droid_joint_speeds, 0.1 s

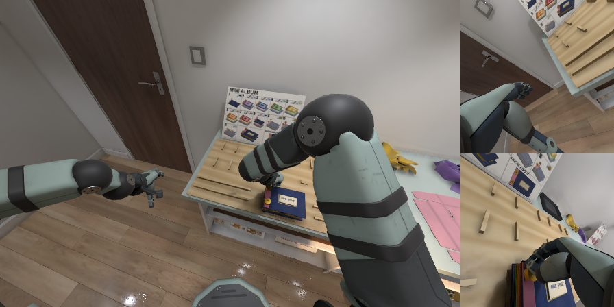R joints 133 -9 24 111 50 -11 69, 485 -189 68, 0 0 -100, 48 -88 0, 2, tips 23 38 100, 20 52 105, 5 53 105, -8 34 51. L joints 136 54 43 131 56 19 -21, 458 248 116, -1 1 -100, -100 -1 1, 81, tips 13 25 94, 18 -104 95, 4 -105 96, -11 -105 93. Torso joints 680. Base. Camera 137 -4 616, 70 -4 -71, -6 -100 0

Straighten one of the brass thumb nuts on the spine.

[0.00, 0.00, 0.00, 0.00, 0.00, 0.00, 0.00, 0.52, -0.014, -0.045, 0.002, 0.000, 0.000, 0.000, 0.000, 0.000, 0.000, 0.000, 0.000, 0.000, 0.00, 0.00, 0.00, 0.00, 0.00, 0.00, 0.00, 0.00, 0.000, 0.000, 0.000, 0.000, 0.000, 0.000, 0.000, 0.000, 0.000, 0.000, 0.000, 0.000, 0.000, 0.000, 0.000, 0.00]
